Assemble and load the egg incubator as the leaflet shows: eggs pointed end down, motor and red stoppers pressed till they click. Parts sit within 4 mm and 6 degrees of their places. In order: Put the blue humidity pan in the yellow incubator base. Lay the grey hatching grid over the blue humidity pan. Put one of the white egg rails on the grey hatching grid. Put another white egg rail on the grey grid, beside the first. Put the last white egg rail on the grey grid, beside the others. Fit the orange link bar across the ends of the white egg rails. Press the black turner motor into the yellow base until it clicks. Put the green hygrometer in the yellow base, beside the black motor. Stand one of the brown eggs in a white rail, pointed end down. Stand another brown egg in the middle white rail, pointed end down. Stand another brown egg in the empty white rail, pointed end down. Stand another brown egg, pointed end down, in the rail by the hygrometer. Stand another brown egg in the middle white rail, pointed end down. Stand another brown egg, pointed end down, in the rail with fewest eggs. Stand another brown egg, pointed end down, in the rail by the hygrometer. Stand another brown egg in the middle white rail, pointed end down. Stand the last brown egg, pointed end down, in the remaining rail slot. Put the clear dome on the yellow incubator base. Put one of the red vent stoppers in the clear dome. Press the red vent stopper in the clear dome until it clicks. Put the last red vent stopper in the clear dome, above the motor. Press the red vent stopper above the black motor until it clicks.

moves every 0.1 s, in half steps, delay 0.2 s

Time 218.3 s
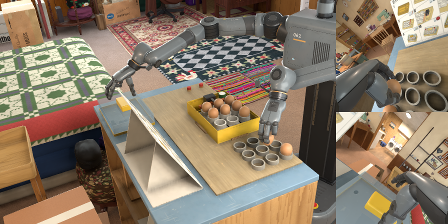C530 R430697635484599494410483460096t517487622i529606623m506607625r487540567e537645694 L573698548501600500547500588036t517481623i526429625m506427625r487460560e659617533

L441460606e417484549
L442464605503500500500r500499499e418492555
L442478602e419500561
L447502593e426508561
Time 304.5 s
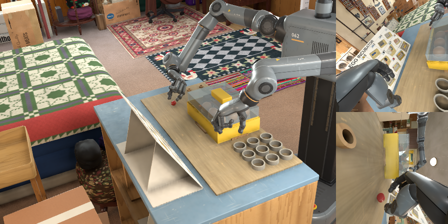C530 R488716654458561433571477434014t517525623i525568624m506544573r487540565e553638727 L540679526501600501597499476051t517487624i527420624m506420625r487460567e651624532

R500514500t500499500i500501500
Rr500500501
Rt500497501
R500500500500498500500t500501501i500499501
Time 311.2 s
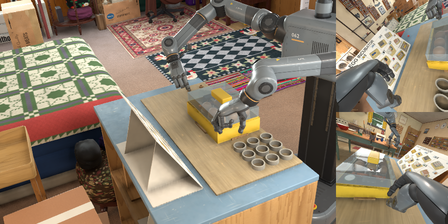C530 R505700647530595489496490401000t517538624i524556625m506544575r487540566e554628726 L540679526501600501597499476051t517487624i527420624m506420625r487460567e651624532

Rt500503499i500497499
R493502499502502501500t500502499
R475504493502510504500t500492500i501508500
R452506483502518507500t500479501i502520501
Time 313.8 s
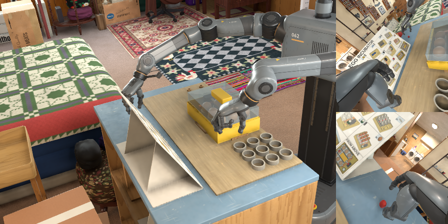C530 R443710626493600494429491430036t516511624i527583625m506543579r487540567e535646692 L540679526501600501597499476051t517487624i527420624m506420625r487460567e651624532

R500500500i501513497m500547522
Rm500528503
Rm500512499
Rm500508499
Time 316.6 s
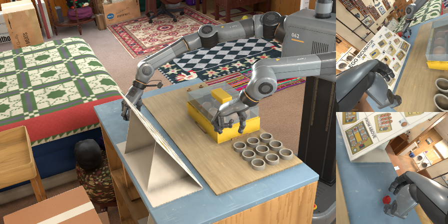C530 R441720625485598512441501419037t517520624i526574625m506574625r487540567e534651682 L540679526501600501597499476051t517487624i527420624m506420625r487460567e651624532

R500510500
R500510500
R500510500
R499508502
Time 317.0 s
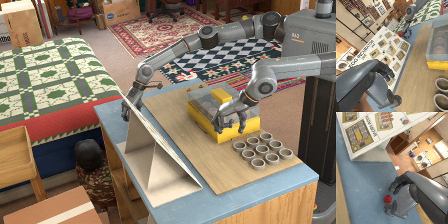C530 R441721625485598512441501419037t517520624i526574625m506574625r487540567e534652681 L540679526501600501597499476051t517487624i527420624m506420625r487460567e651624532

R500506500
R500506500
R501506498500498500500
R500500500500500500500
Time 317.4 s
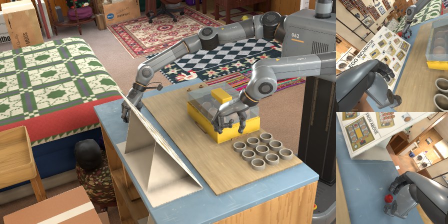C530 R441723625485598512441501419037t517520624i526573625m506574625r487540567e535653681 L540679526501600501597499476051t517487624i527420624m506420625r487460567e651624532

hold
hold
hold
hold
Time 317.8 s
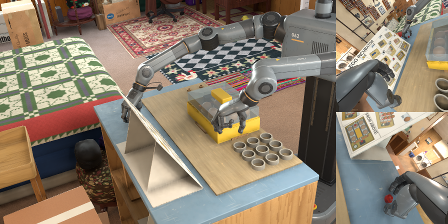C530 R441722625485598512441501419037t517520624i526573625m506574625r487540567e535653681 L540679526501600501597499476051t517487624i527420624m506420625r487460567e651624532

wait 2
R503500500497504498500
R503498500494512495500i500501500
R502498501491516493500
R502498501491518493500
R502500501492516494500
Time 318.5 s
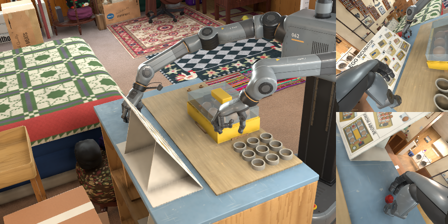C530 R441722625488599510436500423037t517520624i526574625m506574625r487540567e535653681 L540679526501600501597499476051t517487624i527420624m506420625r487460567e651624532

R502498501494514495500i500499500
R502500501495510496500
R500502500
R500504500
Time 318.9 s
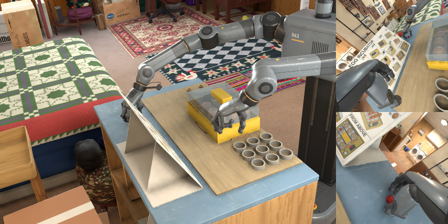C530 R442722625493600505428498431037t517520624i526574625m506574625r487540567e535652683 L540679526501600501597499476051t517487624i527420624m506420625r487460567e651624532

R500504500
R500504500
R500506500
R500508500
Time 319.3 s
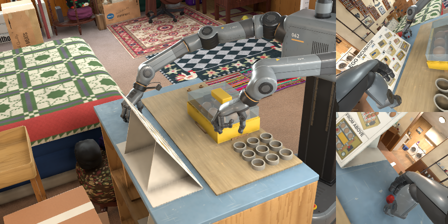C530 R442723625493600504427498431037t517520624i526573625m506574625r487540567e535653682 L540679526501600501597499476051t517487624i527420624m506420625r487460567e651624532

R500500500
hold
hold
hold
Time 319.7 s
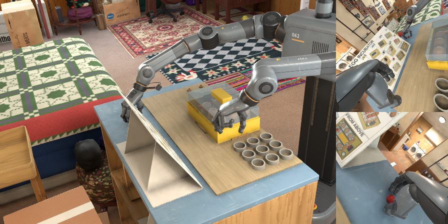C530 R442723625494600505427499431037t517520624i526573625m506574625r487540567e535653682 L540679526501600501597499476051t517487624i527420624m506420625r487460567e651624532

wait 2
Rt500504500i500497500m500497500
Rt500505500i500495500m500495500
Rt500506500m500495500
Rt500505500i500495500m500495500
Rt500505500i500495500m500495500
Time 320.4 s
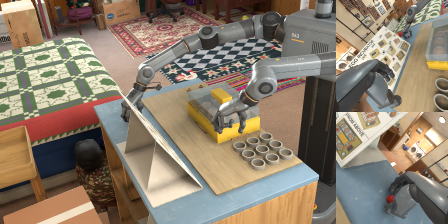C530 R442723625494600504427498431030t517523624i526570625m506570625r487540567e535653682 L540679526501600501597499476051t517487624i527420624m506420625r487460567e651624532

Rt500505500i500495500m500495500
Rt500505500i500495500m500495500
Rt500505500i500495500m500495500
Rt500505500i500495500m500495500
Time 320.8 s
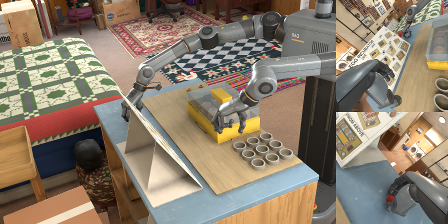C530 R441723625494600504427498431020t517528624i525564625m506564625r487540567e535653682 L540679526501600501597499476051t517487624i527420624m506420625r487460567e651624532

Rt500502500i500499500m500499500
Rt501506498i500498499m500498499r500500499
Rt501510497i500497499m500496498r500500497
Rt501512496i500495498m500495497
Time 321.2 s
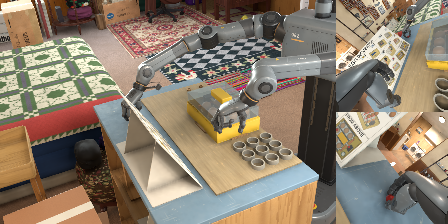C530 R441723625493600504427498431016t516529624i525562625m506562625r487540567e535652682 L540679526501600501597499476051t517487624i527420624m506420625r487460567e651624532

Rr500500497
Rt501511497i499494498m500494498r500500497
Rr500500497
Rr500500497
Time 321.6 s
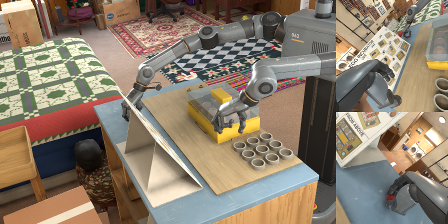C530 R441723625493600504427498431014t517531623i525561624m506562624r487540563e535653682 L540679526501600501597499476051t517487624i527420624m506420625r487460567e651624532

R502498501
R502484501r500500497
R503470502
R514468514497498498500
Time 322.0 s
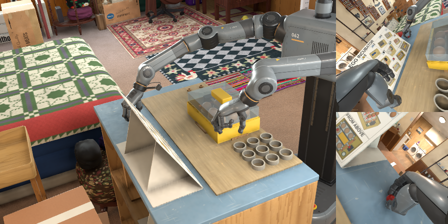C530 R442722625493600504427498431014t517531623i525561624m506562625r487540560e534652683 L540679526501600501597499476051t517487624i527420624m506420625r487460567e651624532

R532474528492496494500r500501499
R551484545487494490500
R564492558487492487500
R570498566486492486500r500501499
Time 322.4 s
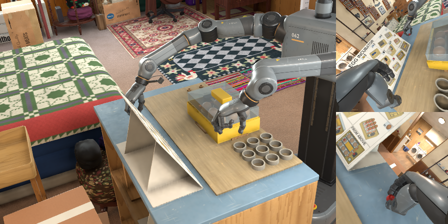C530 R448716630497600499429497430014t517531623i525561624m506562625r487541558e536646695 L540679525501600501597499476051t517487624i527420624m506420625r487460567e651624532

R572498564484492485500
R572498564484490485500
R571500562484490485500
R571500562484492485500
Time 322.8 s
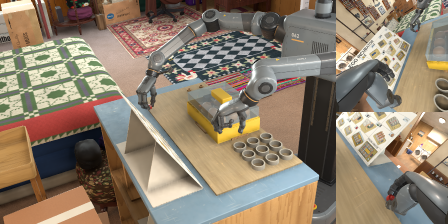C530 R464716644507599489433496426014t517531623i525561624m506562625r487542557e544641715 L540679526501600501597499476051t517487624i527420624m506420625r487460567e651624532

R572500564485492483500
R570500563487490484500
R570500563486490486500
R570502563484492485500
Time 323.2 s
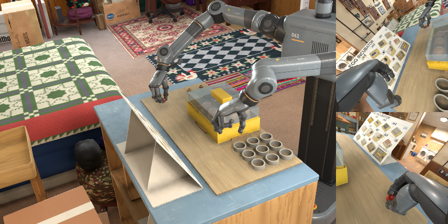C530 R479716657518596479438495422014t517531623i525561624m506562625r487542557e553634726 L540679526501600501597499476051t517487624i527420624m506420625r487460567e651624532

R564502558486494486500
R548500543490494490500
R532500528493496492500
R516502512
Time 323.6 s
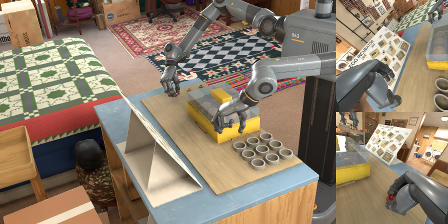C530 R493715668528592471441492420014t517531623i525561624m506562625r487542557e559624730 L540679526501600501597499476051t517487624i527420624m506420625r487460567e651624532

R505502504
hold
hold
R500500503486496492500
R498502503475494483500
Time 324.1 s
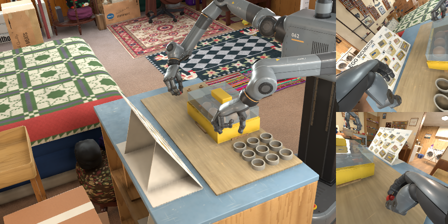C530 R495716670530591470442492419014t517531623i525561624m506562625r487542557e559623730 L540679526501600501597499476051t517487624i527420624m506420625r487460567e651624532

R496506505471492479500
R496508505469492478500
R498506503469492478500
R499504502469492478500
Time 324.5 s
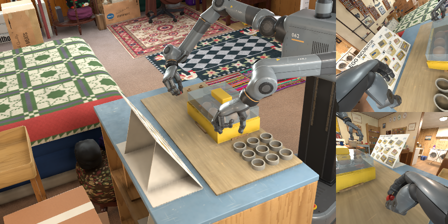C530 R495716670542580456444485419014t517531623i525561624m506562625r487542557e555635729 L540679526501600501597499476051t517487624i527420624m506420625r487460567e651624532

R499506502469494478500
R498508503471494479500
R496508502471492479500m500493497r500501500
R497506500474494482500
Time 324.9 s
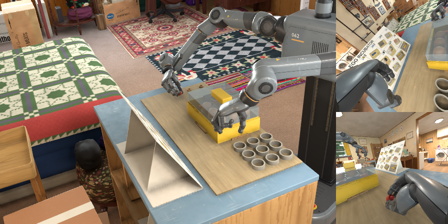C530 R495717670556559442445475421014t517531623i525561624m506562625r487542557e552651726 L540679526501600501597499476051t517487624i527420624m506420625r487460567e651624532

R500504500483496489500
hold
hold
hold
